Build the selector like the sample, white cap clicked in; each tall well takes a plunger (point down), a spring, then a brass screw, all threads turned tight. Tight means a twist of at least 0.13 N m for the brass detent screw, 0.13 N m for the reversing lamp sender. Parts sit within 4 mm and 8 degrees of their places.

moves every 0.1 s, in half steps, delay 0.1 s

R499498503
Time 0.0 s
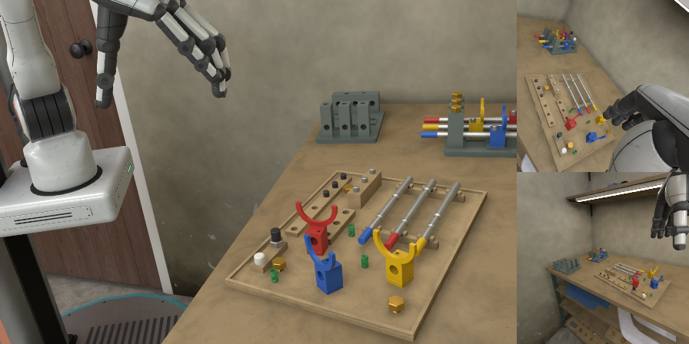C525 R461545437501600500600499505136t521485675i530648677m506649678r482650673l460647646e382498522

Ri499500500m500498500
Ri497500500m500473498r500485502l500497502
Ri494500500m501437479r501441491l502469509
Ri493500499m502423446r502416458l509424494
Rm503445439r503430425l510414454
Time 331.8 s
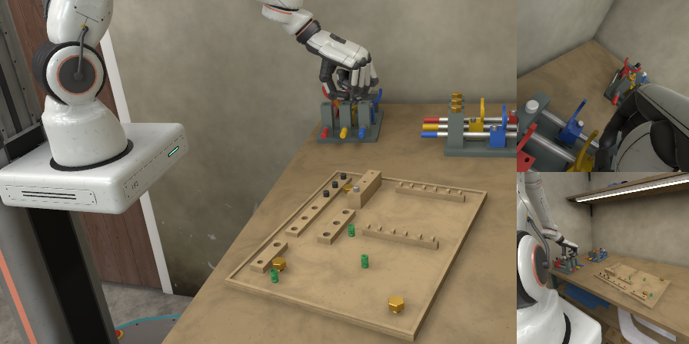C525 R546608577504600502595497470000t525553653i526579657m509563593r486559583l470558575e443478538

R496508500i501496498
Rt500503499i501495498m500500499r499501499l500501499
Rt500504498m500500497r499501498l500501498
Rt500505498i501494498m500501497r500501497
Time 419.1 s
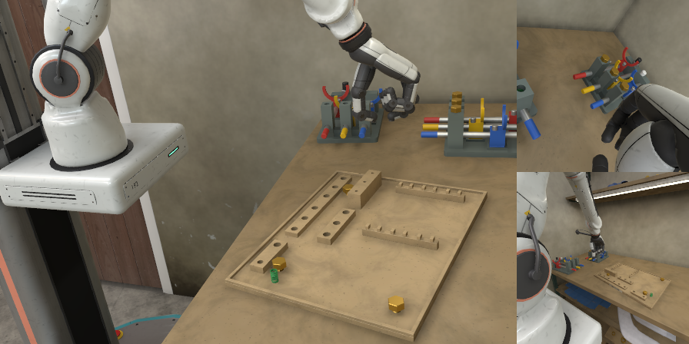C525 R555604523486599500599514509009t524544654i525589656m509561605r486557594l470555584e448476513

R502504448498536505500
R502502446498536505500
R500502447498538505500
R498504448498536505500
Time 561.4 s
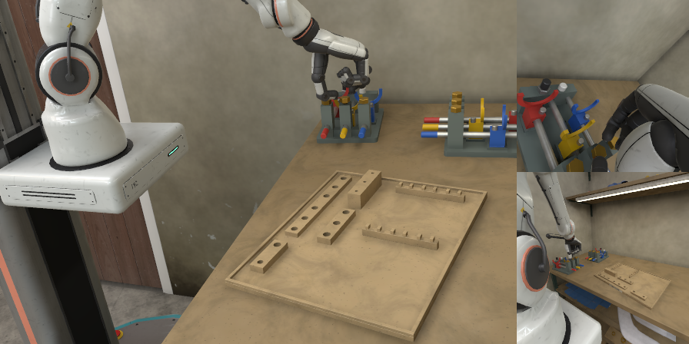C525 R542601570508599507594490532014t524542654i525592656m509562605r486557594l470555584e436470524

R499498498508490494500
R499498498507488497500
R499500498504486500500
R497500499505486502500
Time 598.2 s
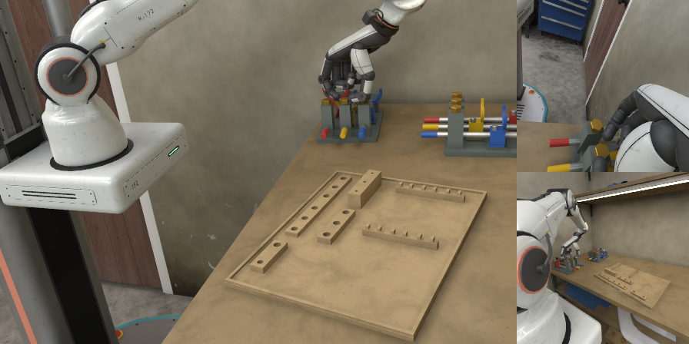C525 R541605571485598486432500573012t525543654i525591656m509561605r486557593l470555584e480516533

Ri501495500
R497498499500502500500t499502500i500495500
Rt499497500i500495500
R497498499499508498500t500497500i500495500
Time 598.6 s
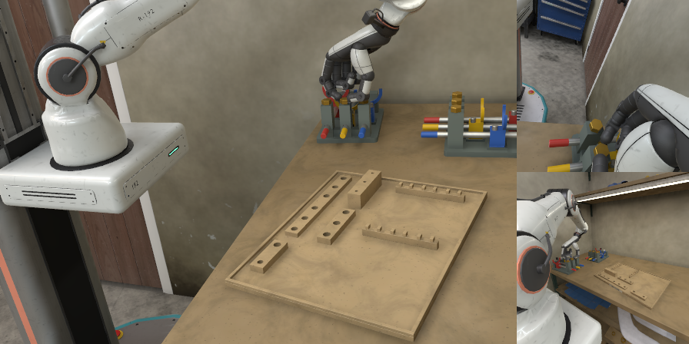C525 R541605571485598486433500574007t524545654i525585657m509561605r486557593l470555584e480516533

R498498496499540498500i500495500
R498496496502572499500t501510497i501492496m500500498r500500499l501500499
R499496494503584497500t502520493i503485491m500500496r500500496l501500496
R499496494503590497500t503526488i505478485m500500495
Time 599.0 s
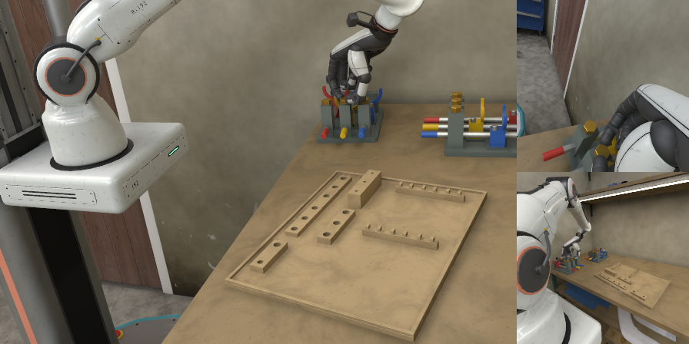C525 R541605571480598493471501596006t525545654i525583657m509562603r486557592l470555583e475503527

R497496493503590497500t503524489m500500495r500500496l501501496
R495498494503588497500t502526488i505476485m500500495r500500496l501501496
R491498495502588495500m500500496r500500496
R489498496500588496500t501525488m500500496r499501496l500501497
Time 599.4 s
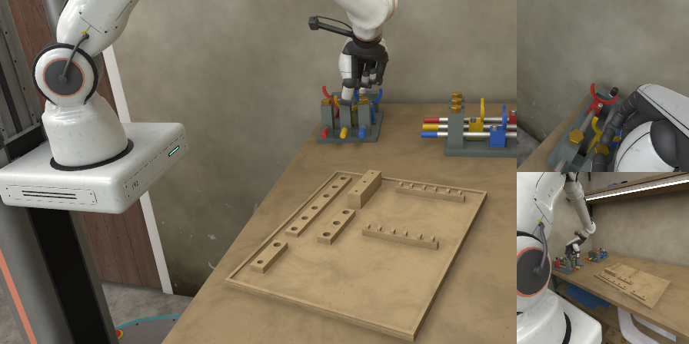C525 R542605570480598508538500592005t526546654i526583657m509562597r486557587l470557578e461486520

R490498498500588496500m500500496r499501496l500501497
R490500498498586496500m500500496r499501496l500501497
R490500498498588496500m500501496r500501496l500501497
R490500498498582496500
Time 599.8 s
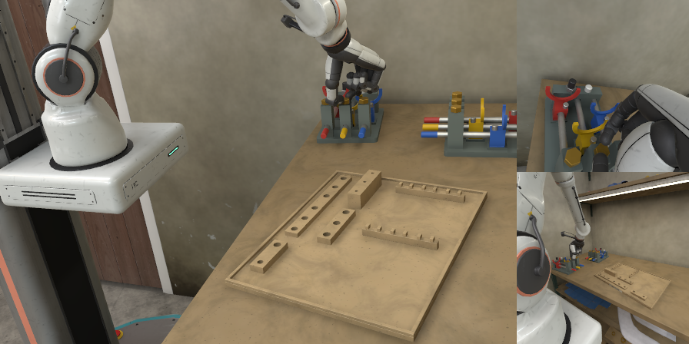C525 R542605570490598519588500548004t525547654i526583657m509562592r486558582l469558574e446475521

R490500498499550498500m500502498r500502498l500501498
R491500500497516499500
hold
Ri505475484m500500499r499502499
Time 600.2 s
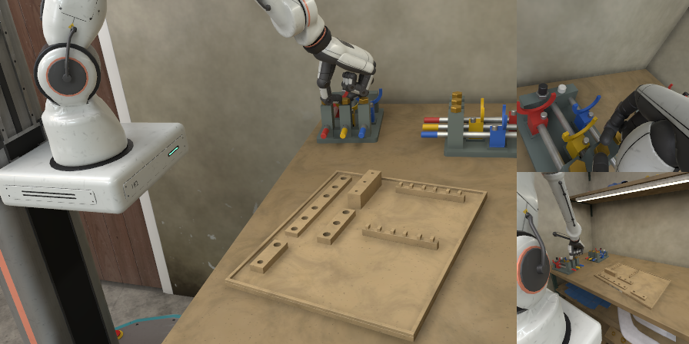C525 R542605570495598520596499527005t525548654i526583658m509564590r486560580l469559572e441473523

Rt502518492i503480489
Rt500506498i501493497m499500500r500500499
R494502501500498500500t500499500i501500500m500500501r501499500
R494504501500494500500i501501500
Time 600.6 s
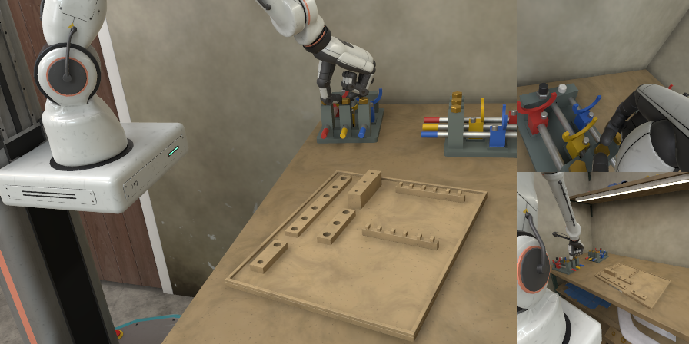C525 R542605570495598520596499528005t525547655i525584658m509564589r486560579l469559572e441473523

R496504500500490500500t500497500i501502500
R496502500500482500500t500497500i500502500
R497500499500472500500t500493501i499506499m500499502r499499502l500499502
R501500502500450500500t500496500i499507498m500499508r499498506l500499504
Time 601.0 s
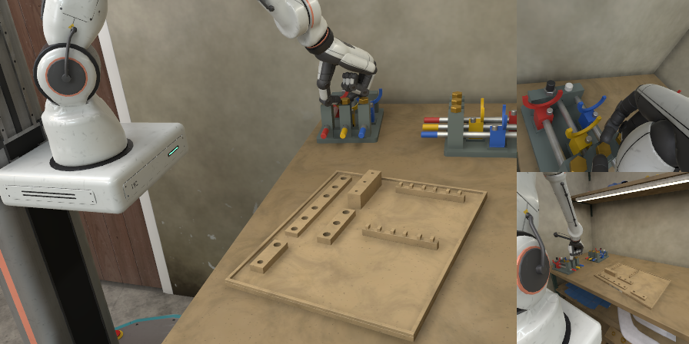C525 R541606570493598519591499541011t525543655i526588658m509563590r486559580l469559572e444474522

R502498504501426502500t500498500i498507498m500499508r499499505l500498504
R503498501501416502500i499502499m500500509r500499509l501498508
R502498499501416502500t500501500i500499500m500499508l501499505
R498498501502414504500r500499506l501500504
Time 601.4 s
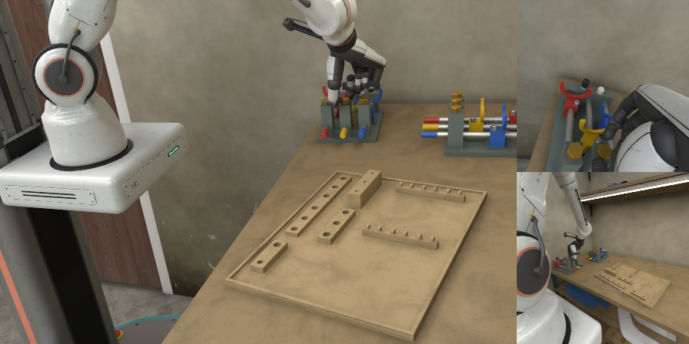C525 R541606571484598510552500585015t525541655i524593656m509562602r486557590l469556580e456482521

R498498501502420504500i500498501r500500503l501500502
R500498500502440504500m499500501r500500503l500500502
R500498500502464504500i500499500l500500502
R497498499501484502500l500500502
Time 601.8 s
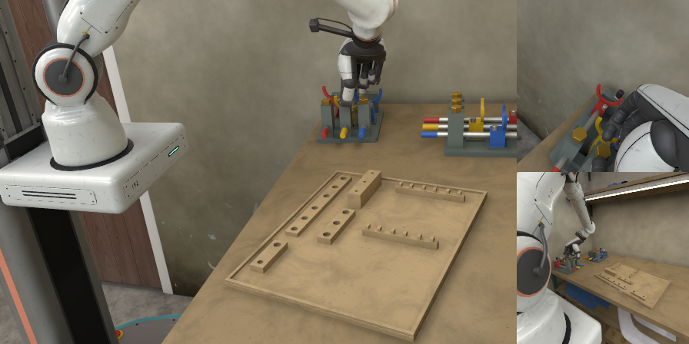C525 R541606570481598501508500600013t525542655i525592657m509561605r486557594l469556583e467492522

R497498499501496502500m500501501
R497498499l501499501
hold
hold
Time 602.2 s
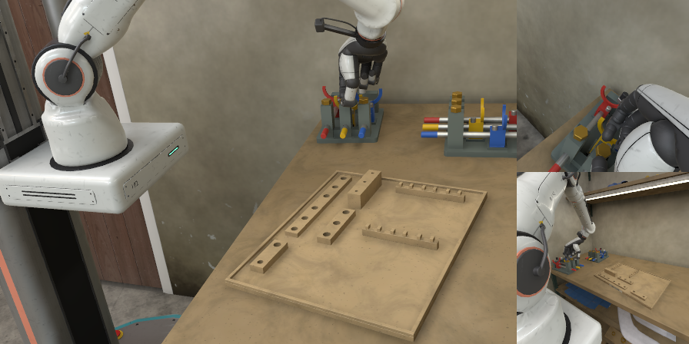C525 R541606570480598501507500600013t525542655i525592657m509562605r486557594l470555585e468493522

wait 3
Rt499505500i500495500
R498498501500502500500
Rt500504500i500495500
Rt500498500i500495500
R497498499500502500500i500495500
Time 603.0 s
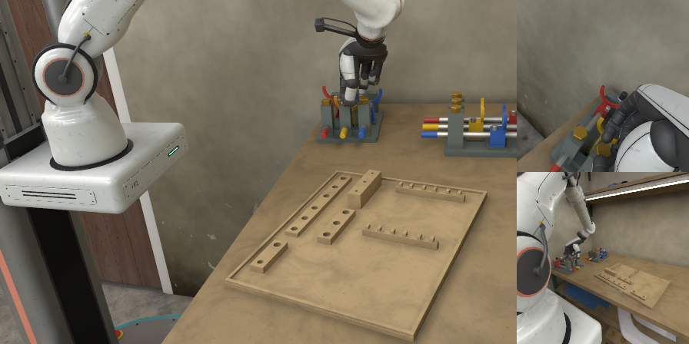C525 R541606571480598502508500600008t524545655i525586657m509562605r486557594l470555585e468493522

Ri501495500
R499498498i501494500
R499498498499504498500t501510496i502492495m500500498r500500498l500500499
R498498496499518498500t502519492i503484490m500499495r500500496l501500496
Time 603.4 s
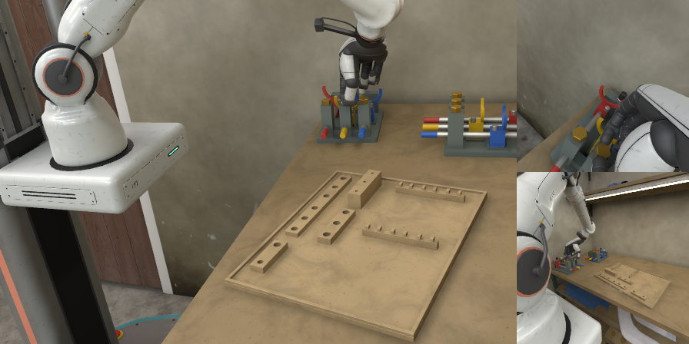C525 R541606571480598502509500600008t524543655i526582658m509562605r486557594l470555585e467493522

R497498495500532500500t503526488i504478485r500500496
R497496495502544499500i504479487m500500495r500500496l501501496
R497496497501550497500t504524489i504477486m500500495r500500496l501501496
R497496497499546498500r500500496
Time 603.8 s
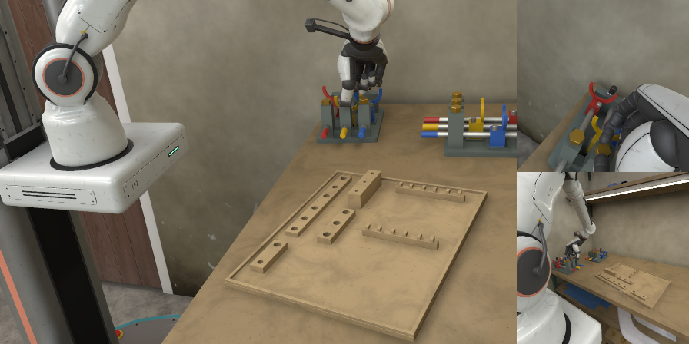C525 R541606570480598507535500594004t523547653i527582656m509562599r486557589l470556580e461486520

R497496497499538498500m500500496r500501496l500501497
R497496497501532497500i504477486m500500496r500501496l500501497
R497496497501524497500
R497496499499512498500m500501496r499501496l500501497
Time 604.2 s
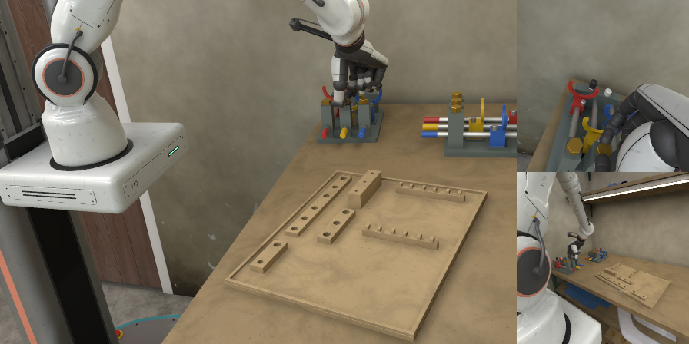C525 R541606570483598512560500580003t522547653i526582657m509562594r486558584l470557576e455481520

hold
hold
Rt507523489m500502498r500502498l500501499
hold
R499496498502502499500
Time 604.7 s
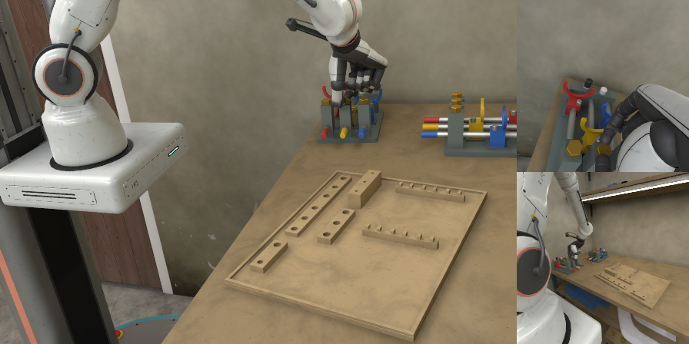C525 R541606570484598512562500579005t522547653i526582657m509564589r486560580l469559573e454480520

hold
R498494501
hold
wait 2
Rt504514495i502487493
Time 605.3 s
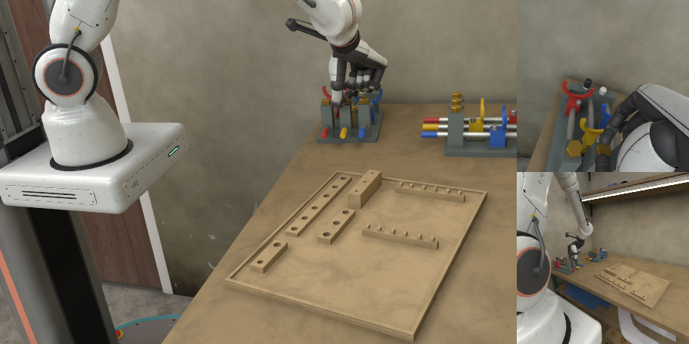C525 R541606570484598513562500578005t522547654i526582657m509564589r486560580l469559572e454480520

Rt500501500i500498500
Rt500499500i500501500
Rt500498500i500501500
Ri500502499
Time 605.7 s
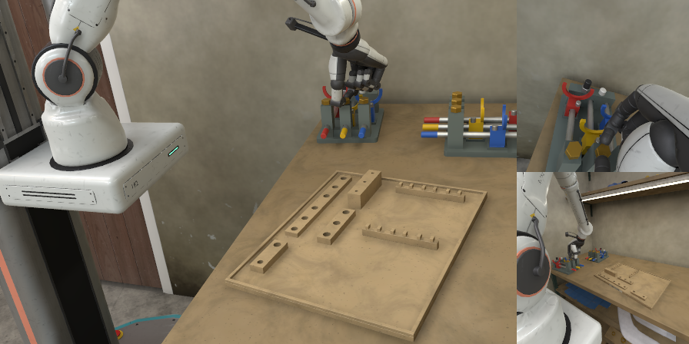C525 R542606571485598513563500578009t521544654i526584658m509564589r486560580l469559572e454480520

Rt501498499i500502499
Rt501493500i499510499m500498505r500498503l500499502
Rt502492500m500499508r500498509l500499505
Rt502496501i499506500m500499508r500498508l500498504
Rt502501501i499501500m500500509l501498507
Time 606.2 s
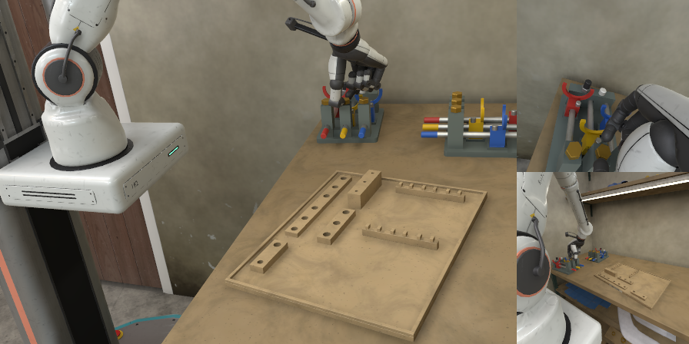C525 R541606571485598513563500578019t523537654i525593656m509563595r486558586l469558576e454480520

Rt501503500m500499508r500500503l501499505
Rm500499506r500500503
Rm500500503r500500503l500500502
Rr500500503l500500502
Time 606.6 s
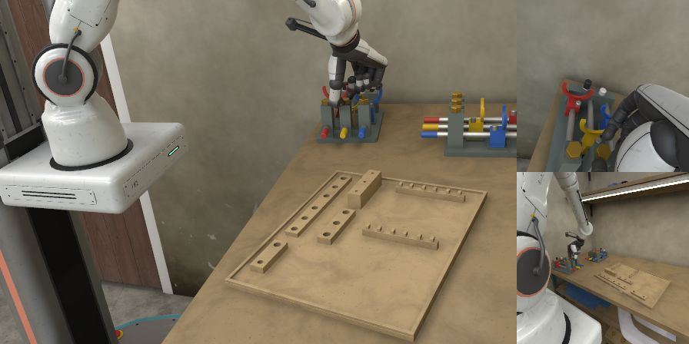C525 R541606571484598513563500578016t524540654i524593656m509562604r486557590l469557582e454480520

Rm500500501r500500503
Rl501499501
Rl501499501
R497500497l501499501
hold
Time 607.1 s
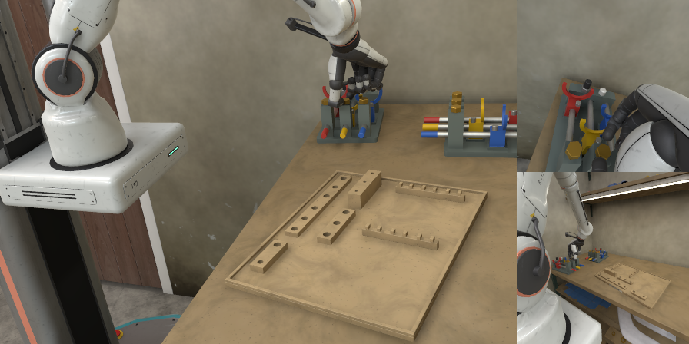C525 R541606571485598513563500578016t524540654i524593656m509562605r486557594l470556584e454480520

hold
hold
R499498498500498500500
R499498498500492500500t501504499i501496498m500500498r500500498l500500499
R498498501500466500500t500501500i500498499m500500501r499500500l501500500
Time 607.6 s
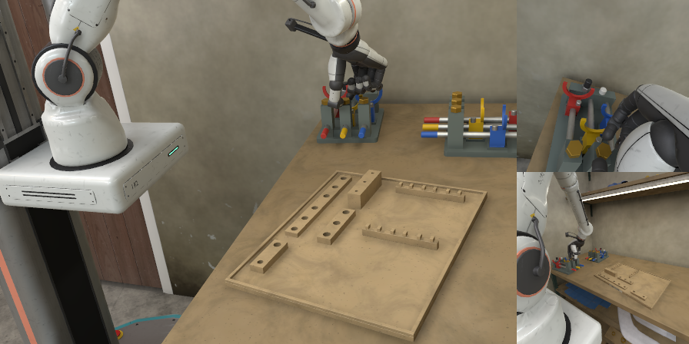C525 R541606570484598513561500579016t524540654i524593656m509562605r486557594l470555584e455481520

R499496503500436500500t501505499i501495498m500500498r500500498l500500498
R499498503499422503500t501507498i501493498m500500495r500500496l501500496
R499500503499418503500t500499501i500501501m500500501r500500501l500500501
R499500503501418502500
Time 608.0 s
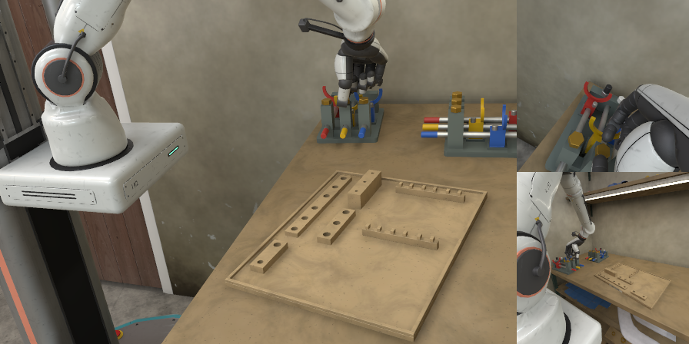C525 R541606570481598503518500598008t525545653i526587654m509562601r486557590l470556581e466492522

R497498503500420504500m500500503l500500503
R496498502498420505500t499498501m500501501
R496500502497426503500t499500500
R496500502499454503500
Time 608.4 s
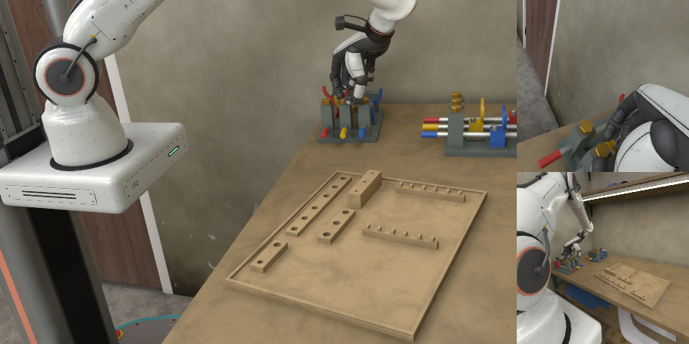C525 R541606571483598491458501591014t524541655i525592656m509562605r486557594l470555585e477507529

Rt500501500
R497498499499498503500
R497498499499500503500
hold
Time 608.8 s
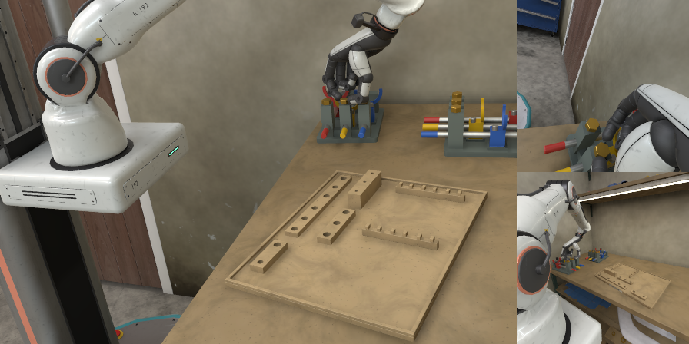C525 R541606571483598489447500585014t524542655i525592656m509562605r486557594l470555585e478510530

hold
R497498499500494500500t500502500i500498501
R497498499500488500500t500505500i500496501
R496500500500490500500i500495500
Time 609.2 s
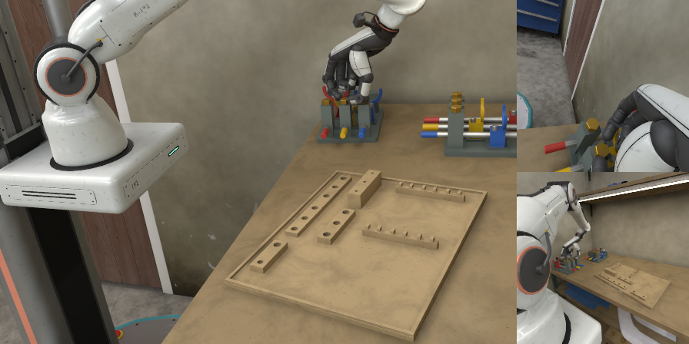C525 R541606571483598488444500583012t524543655i525591657m509562605r486557594l470555585e479512531

Ri500494500
R497498499500502500500t500498500i500494500
R497498499500508500500i501494500
R497498497500530500500t501503498i501496498
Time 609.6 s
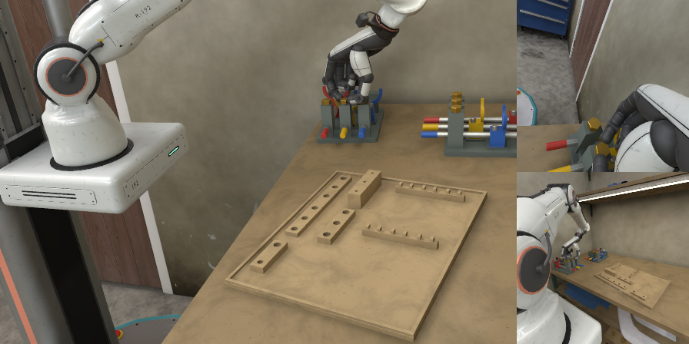C525 R541606571483598488443500582007t524545655i525585657m509562605r486557594l470555585e479512531

R498498496500554500500t502514494i503488493m500500496r500500497l501501497
R499498494501566497500t503523489i504482488r500500496
R497496495501568497500t503524488i504479487m500500495r500500496l501501496
R496496495501568497500t504524489i503477487m500500495r500500496l501501496
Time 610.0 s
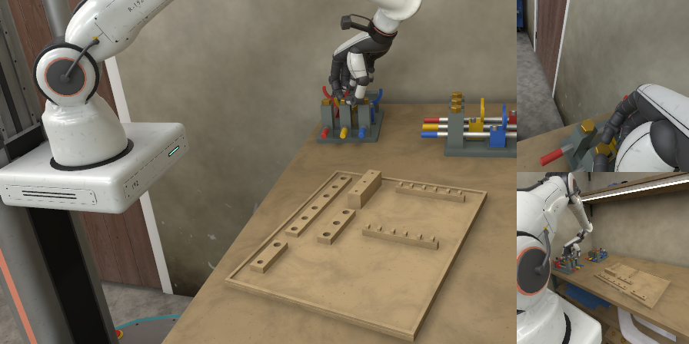C525 R541606570480598495479501598004t524547653i528583656m509562602r486557591l470556582e473499525

R497496497503568497500t504524489r500500496
R498496496502562495500m500500496r500501496l500501497
R498496496500556496500m500500496r500501496l500501497
R498498496501548497500
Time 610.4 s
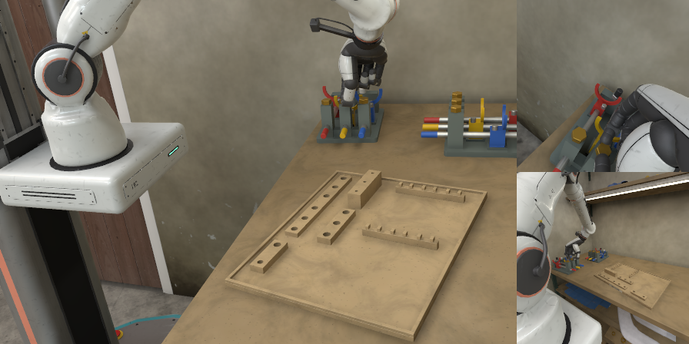C525 R541606570480598505527501596004t521547654i526582657m509562596r486558586l470558577e462487521

R498498496501540497500t508524489m500500496r500501496l500501497
R498498496499532498500m500500496r500501496l500501497
R498498496499524498500
R499498498501514497500m500502498r499502498l500501498
